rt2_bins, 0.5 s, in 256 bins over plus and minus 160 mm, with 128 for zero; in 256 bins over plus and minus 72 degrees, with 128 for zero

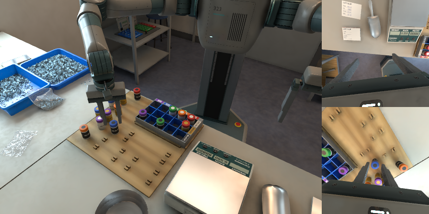R 672 -321 78, 0 0 -100, 52 -86 0, 46. L 608 309 237, 0 0 -100, 0 -100 0, 128. Base. Camera 1166 76 689, -69 -27 -67, -36 93 0

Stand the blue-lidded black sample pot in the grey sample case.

0 128 127 120 128 128 128 164 128 128 128 128 128 128 0 128 128 128
